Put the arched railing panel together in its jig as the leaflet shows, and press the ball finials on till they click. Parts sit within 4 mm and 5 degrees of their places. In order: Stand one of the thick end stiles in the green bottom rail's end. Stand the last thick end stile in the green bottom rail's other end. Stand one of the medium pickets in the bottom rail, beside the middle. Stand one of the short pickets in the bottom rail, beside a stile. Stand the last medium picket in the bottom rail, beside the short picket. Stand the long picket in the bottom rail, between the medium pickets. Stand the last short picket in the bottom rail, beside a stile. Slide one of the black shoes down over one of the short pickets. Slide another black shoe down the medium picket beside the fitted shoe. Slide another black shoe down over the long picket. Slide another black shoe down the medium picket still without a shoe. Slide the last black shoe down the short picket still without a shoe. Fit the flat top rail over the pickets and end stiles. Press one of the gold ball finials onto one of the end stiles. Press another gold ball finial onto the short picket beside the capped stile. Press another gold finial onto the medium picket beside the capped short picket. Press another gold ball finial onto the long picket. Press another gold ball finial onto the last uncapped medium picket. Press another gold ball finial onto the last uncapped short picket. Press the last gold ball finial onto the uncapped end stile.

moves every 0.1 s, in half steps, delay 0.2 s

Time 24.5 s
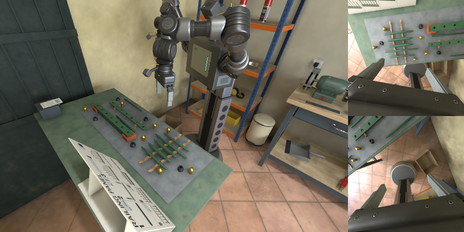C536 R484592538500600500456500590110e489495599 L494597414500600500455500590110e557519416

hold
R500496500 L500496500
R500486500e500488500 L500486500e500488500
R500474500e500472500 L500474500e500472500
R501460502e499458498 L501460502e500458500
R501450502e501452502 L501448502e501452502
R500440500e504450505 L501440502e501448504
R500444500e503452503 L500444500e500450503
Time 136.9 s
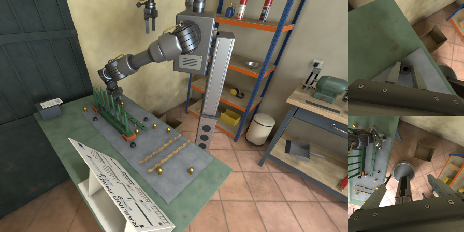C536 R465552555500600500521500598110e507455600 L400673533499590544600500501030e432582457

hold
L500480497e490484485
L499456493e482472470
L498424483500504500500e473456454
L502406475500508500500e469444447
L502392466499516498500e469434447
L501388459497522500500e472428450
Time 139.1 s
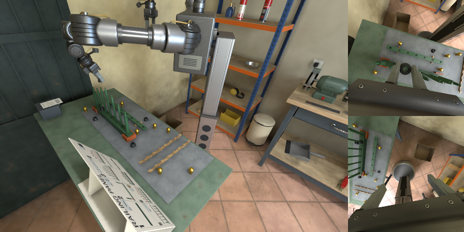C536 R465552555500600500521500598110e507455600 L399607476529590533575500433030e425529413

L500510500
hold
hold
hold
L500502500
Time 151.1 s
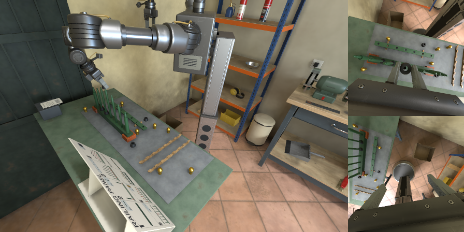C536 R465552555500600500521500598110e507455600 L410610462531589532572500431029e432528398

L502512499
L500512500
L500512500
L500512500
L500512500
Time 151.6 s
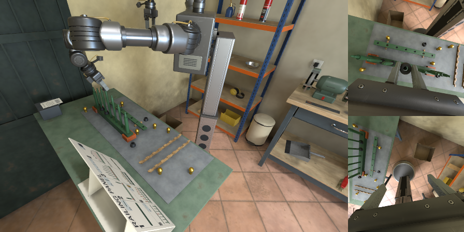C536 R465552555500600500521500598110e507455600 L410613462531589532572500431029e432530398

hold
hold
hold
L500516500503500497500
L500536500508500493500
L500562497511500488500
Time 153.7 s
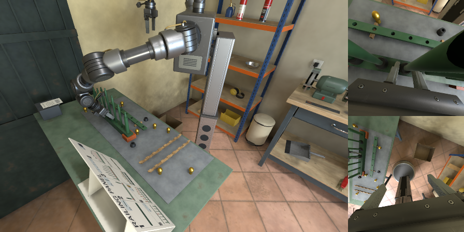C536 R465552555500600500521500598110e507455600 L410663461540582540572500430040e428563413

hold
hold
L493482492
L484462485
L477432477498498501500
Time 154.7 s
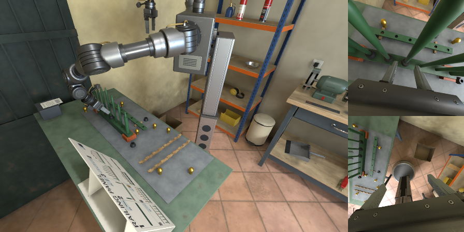C536 R465552555500600500521500598110e507455600 L405646457537583541574500432044e428551406

L503380500496488501500
L511382504496488501503
L532392509496486501500
L557410514496484501500
L585446518496484501500
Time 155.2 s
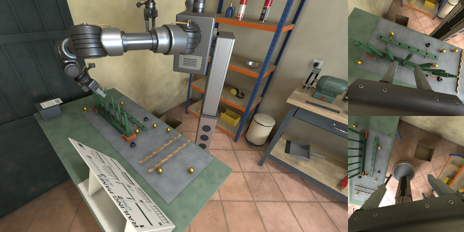C536 R465552555500600500521500598110e507455600 L405617456531586541581499441044e433534395

L603488521497488500500e539504447
L609526524500490500500
L606548527500492500500
L600562524500492500500
L595572523497490500500
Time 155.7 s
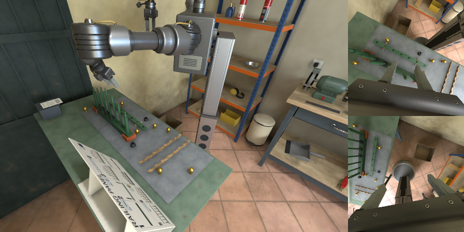C536 R465552555500600500521500598110e507455600 L425607461525588542587499451047e442531382

L588580521497488500500
L581588520498486501500e500556503
L570596516498484501500e500562506
L563602514498482501500e501572513
L554606514498482501500e505580512
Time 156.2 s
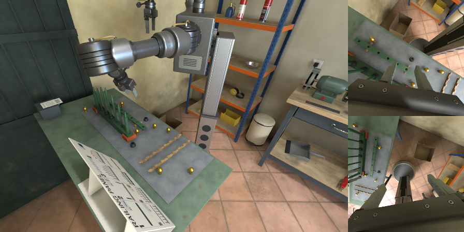C536 R465552555500600500521500598110e507455600 L447625466520589542591498459047e444543380

L547606512498482504500e511584512
L540598510498484504500e513578512
L532586509500488503500
L518566508
L508548506500496500500
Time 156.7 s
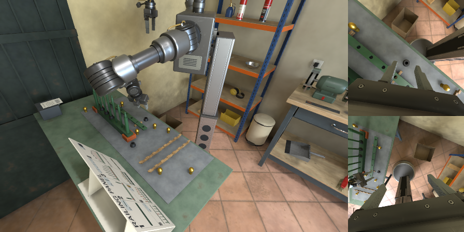C536 R465552555500600500521500598110e507455600 L460648469513589543596499472047e445562383

L501526504
hold
hold
hold
L501510502
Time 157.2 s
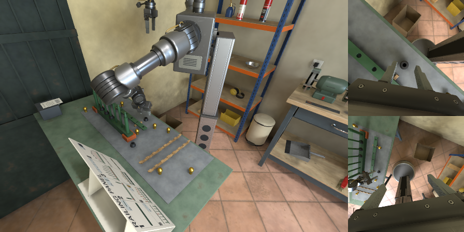C536 R465552555500600500521500598110e507455600 L463660471511590543597500476047e447570385

L500524503
L500538506
L501542507
L502542506
L502536506
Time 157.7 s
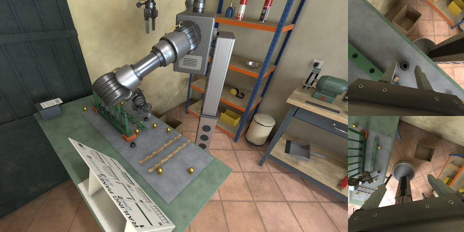C536 R465552555500600500521500598110e507455600 L463665472511590543597500476047e447573386

L501528504
L500520503
hold
L501504502
hold
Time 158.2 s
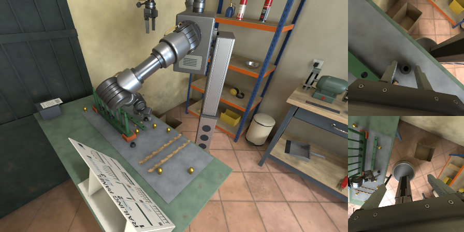C536 R465552555500600500521500598110e507455600 L463673473511590543597500476047e448578388

L500500500500500500460
L500500500500500500460
L500500500500500500460
L500500500500500500470
hold
hold
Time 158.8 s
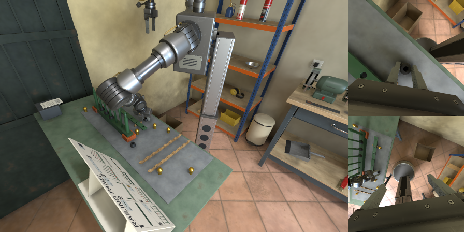C536 R465552555500600500521500598110e507455600 L463673473511590543597500476030e448579389

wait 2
L500478497
L499454493e491468489
L498422491498502501500
L497404487498506501500
L484390485498514501500
L467392481499522498500
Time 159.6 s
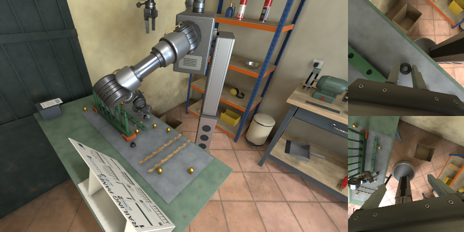C536 R465552555500600500521500598110e507455600 L463665472511590543597500476030e447573387

L448398474499526498500e482406486
L433406469497526500500
L426410464497526500500
L423410464500526500500
L422412462500526500500
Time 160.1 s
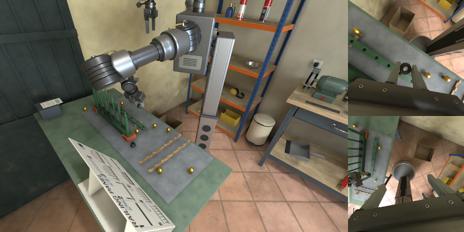C536 R465552555500600500521500598110e507455600 L454640466517590540592500461030e443553382

L420414464500526500500
L420416464499526498500
L419418465500524497500e488440513
L423428467502524499500
L434442470502520499500
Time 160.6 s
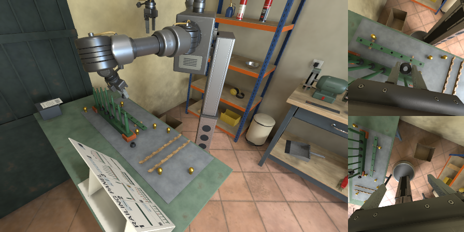C536 R465552555500600500521500598110e507455600 L435619457525590535581500442030e444537380

L457478482502514499500
L478508490
L493518495
hold
hold
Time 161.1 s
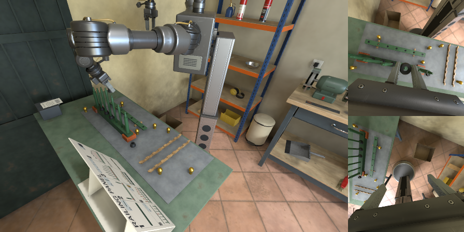C536 R465552555500600500521500598110e507455600 L422609451531589532572500431030e440530384

L501500502
hold
hold
hold
L500504500
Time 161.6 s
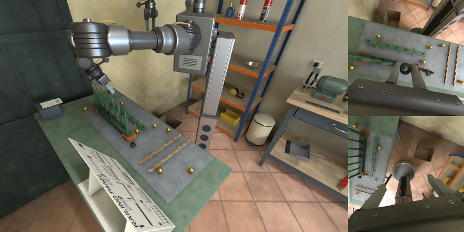C536 R465552555500600500521500598110e507455600 L422611451531589532572500431030e440530384

L500508500
L500512500
L500512500
L501512502
L501512502
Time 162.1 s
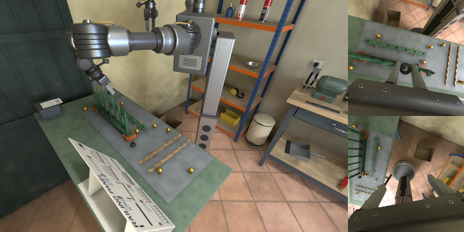C536 R465552555500600500521500598110e507455600 L422612451531589532572500431030e440531384

L500512500
L500512500
L500512500
L500512500
L500512500
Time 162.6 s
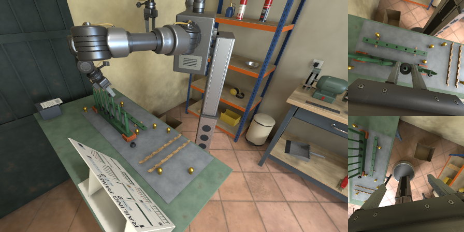C536 R465552555500600500521500598110e507455600 L422616451531589532572500431030e440533385

L500512500
L500512500
L500512500
L500512500
hold
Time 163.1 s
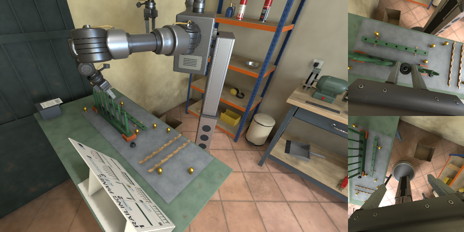C536 R465552555500600500521500598110e507455600 L421619451531589532572500431030e439535385

hold
hold
L501514502503500497500
L500532500506500495500
L502556499511500491500
L499570498514500488500
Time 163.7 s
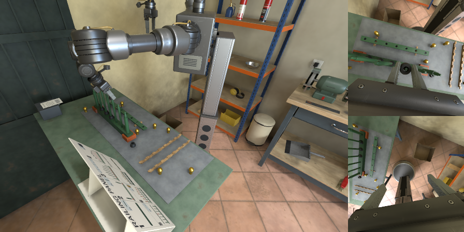C536 R465552555500600500521500598110e507455600 L421621451531589533572500431030e439536385

L499584498511500488500e486546523
L500590500508500493500
L500592500
L501588502
L500580500
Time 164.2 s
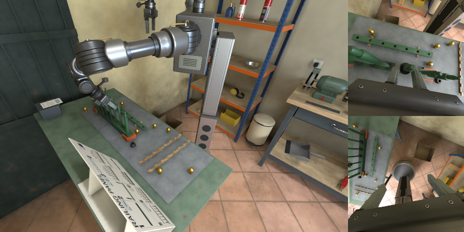C536 R465552555500600500521500598110e507455600 L421638451539583540572500430030e436546390

L500570500
L500558500
L500550500500500500500
L500536500
L500524500500500500515
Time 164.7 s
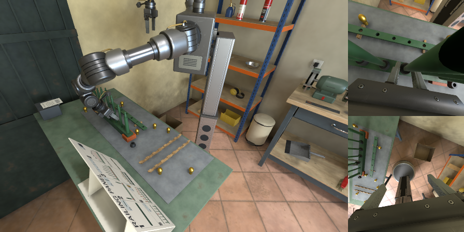C536 R465552555500600500521500598110e507455600 L422657451539583541572500431029e435558395

L500512500
hold
L500500500
hold
hold
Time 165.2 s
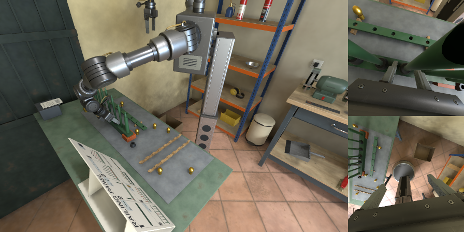C536 R465552555500600500521500598110e507455600 L421663451539583541572500431044e435562398

L492482491
L484462482
L476430476498498501500
L476408476
L481390482498496501500e511426464
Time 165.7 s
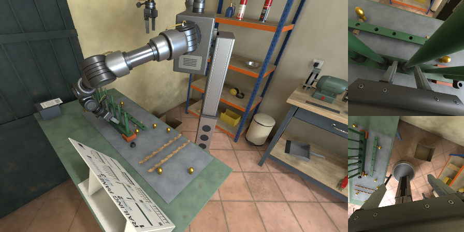C536 R465552555500600500521500598110e507455600 L420660449539583541572500431044e435559397

L489382488496494501500
L498378491496492501500
L505378490496492501500
L521382479496492501500
L536392466496492501494
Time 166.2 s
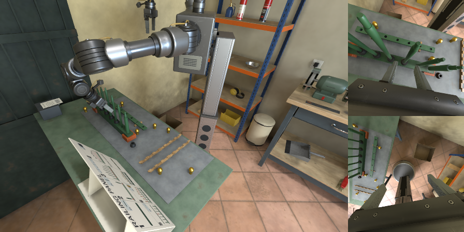C536 R465552555500600500521500598110e507455600 L416634445536584540575500434044e438543388

L554408450496492501500
L567424436498494501500e580466425
L580450425498496501500
L583476422497494500500
L580518425497494500500
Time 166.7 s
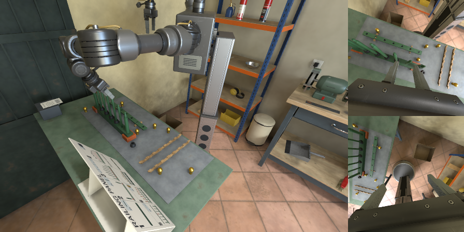C536 R465552555500600500521500598110e507455600 L424611438531586540579499439038e452532372

L570556434497492500500
L556590448497492500500
L542606460497492503500
L532616470497492503500
L526618475497492503500
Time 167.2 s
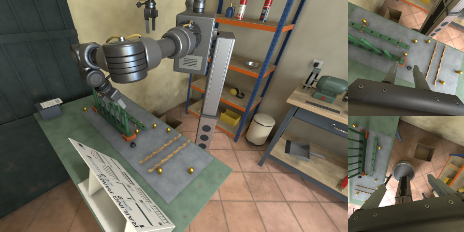C536 R465552555500600500521500598110e507455600 L443615419527588540583499444038e472536358

L523618477497492503500
L521618479497492503500e488524508
L517606483497494503500
L515594487497496503500
L509570495
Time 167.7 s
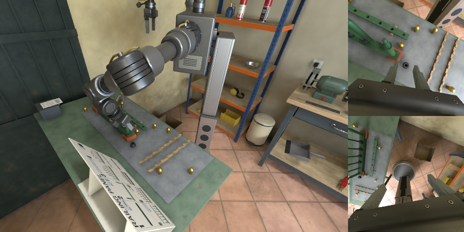C536 R465552555500600500521500598110e507455600 L450644413524589540586499449038e474544357

L506548500500498503500
L503526503
hold
hold
hold
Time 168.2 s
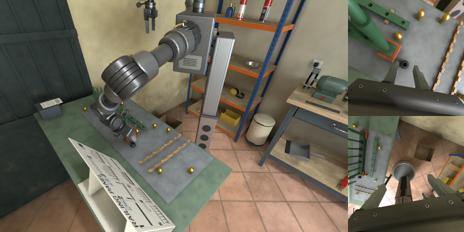C536 R465552555500600500521500598110e507455600 L452660411522589539587500451038e469549360

hold
L500510503
L502524506
L504538507
L504544505
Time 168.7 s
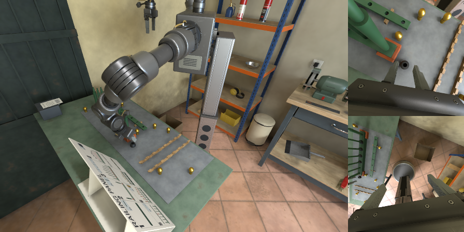C536 R465552555500600500521500598110e507455600 L452661412522589539587500451038e469550360

L502542506
L502536506
L502528506
L503520503
hold
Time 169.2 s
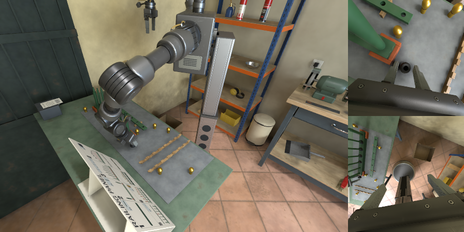C536 R465552555500600500521500598110e507455600 L453671413522589539587500451038e465555364

L500504500
hold
L500500500500500500462
hold
hold
hold
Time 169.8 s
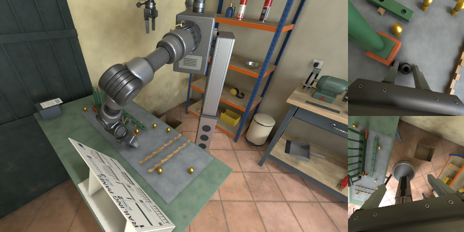C536 R465552555500600500521500598110e507455600 L453673413522589539587500451038e464557365

hold
hold
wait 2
L500480497
L498458494
L495430491
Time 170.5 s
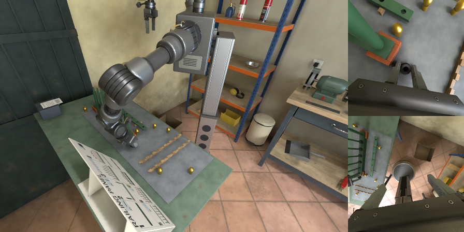C536 R465552555500600500521500598110e507455600 L453673413522589539587500451030e464557365

L495410491500502500500
L498394494500506500500
L499388498499510498500
L494386508499512498500
L489388518499514498500
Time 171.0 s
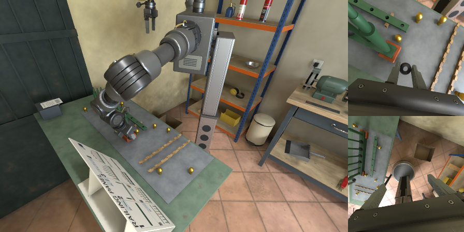C536 R465552555500600500521500598110e507455600 L452653411522590538586501450030e472548359

L481392530502512499500
L473394539502512499500
L469398546500510497500
L465402554499512498500
L462408560499512498500e440464531
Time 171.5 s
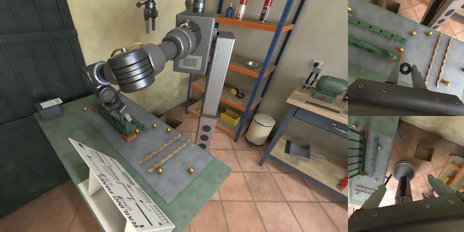C536 R465552555500600500521500598110e507455600 L448627417525590536581501441030e475541356

L458418564502512499500
L453446571502512499500
L451478575502512499500
L458518564500510500500
L469544546500506500500
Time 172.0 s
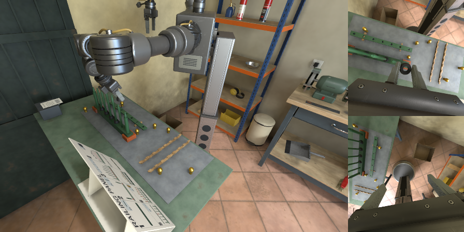C536 R465552555500600500521500598110e507455600 L438609432529590533575500434030e461533364

L484552522
L495542507501502502500
L502524499501500502500
hold
hold
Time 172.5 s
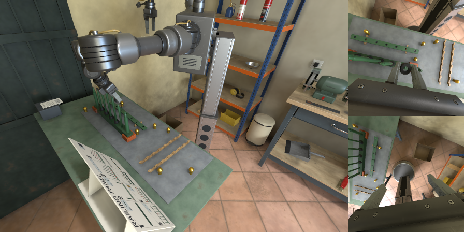C536 R465552555500600500521500598110e507455600 L433617440531589532572500430029e450536374

hold
hold
L500502500
L500506500
L500512500
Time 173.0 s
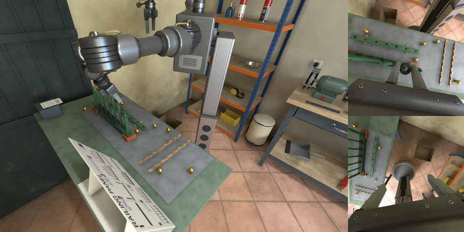C536 R465552555500600500521500598110e507455600 L433618440531590532572500431030e450536373

L500512500
L500512500
L498512501
L500512500
L500512500
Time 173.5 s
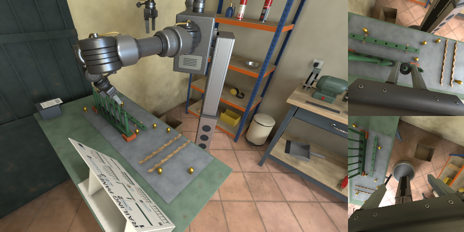C536 R465552555500600500521500598110e507455600 L433621440531589532572500431029e449538374

L500512500e497498503
L500512500
L500510500
L500512500
L500512500
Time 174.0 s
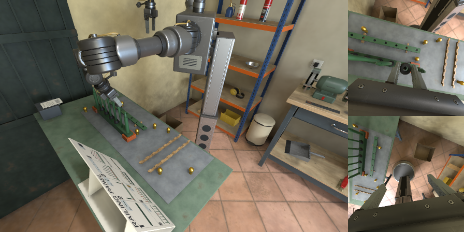C536 R465552555500600500521500598110e507455600 L432624440531589532572500431029e449538375

L500512500
L501512502
L501510502
L500506500
L500502500
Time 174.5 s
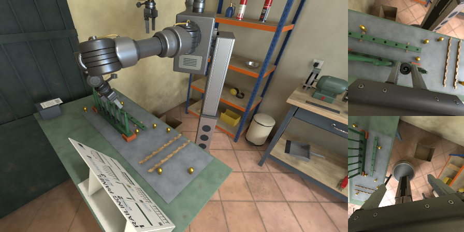C536 R465552555500600500521500598110e507455600 L433627440531590532572500431029e448540375

hold
hold
L500502500
L500514500503500497500
L500532500508500493500
L502556499511500488500
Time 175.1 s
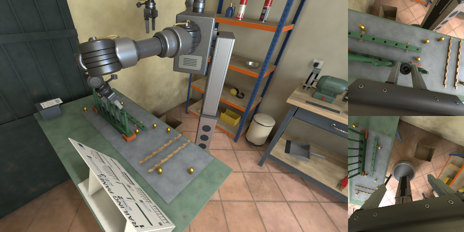C536 R465552555500600500521500598110e507455600 L432628440531589532572500431029e448540375

L500574497514500485500
L499584498512500489500
L498588501509500495500
L500584500
L503576500
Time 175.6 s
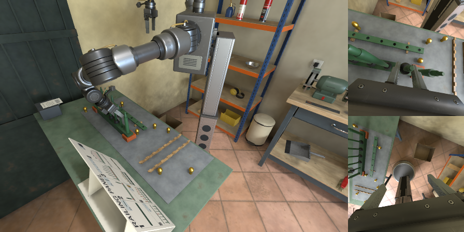C536 R465552555500600500521500598110e507455600 L432644440539583540572500430029e445549379

L502562499e489530521
L500550500
L500536500
L500526500500500500515
L500514500
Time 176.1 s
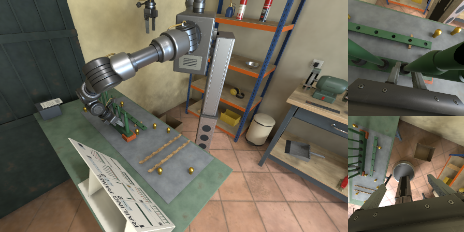C536 R465552555500600500521500598110e507455600 L433660440539582541572500430029e443558384

L500506500
hold
hold
hold
hold
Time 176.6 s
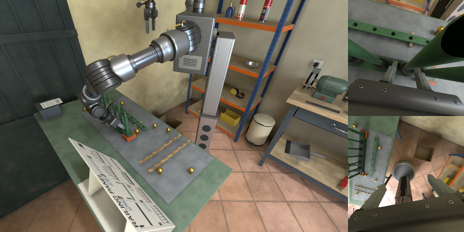C536 R465552555500600500521500598110e507455600 L433663440539582541572500430044e442561386

L493482492
L486464483499498498500
L477436477496494498500
L476416476490490498500
L480396480483482496500
L488388484476476494500
L495382491475470493500e514430474
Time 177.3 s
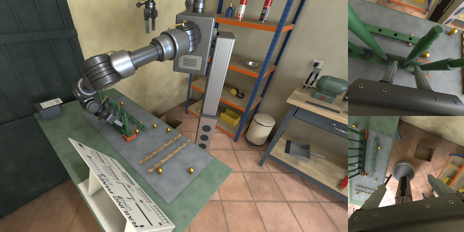C536 R465552555500600500521500598110e507455600 L429652436538583540574498433044e443554382

L496382495472468492500e511436482
L497384500471466494500e508434491
L500386506469464495500e503426497
L504392523469458495500e495416515
L508402546468456496500e482412531
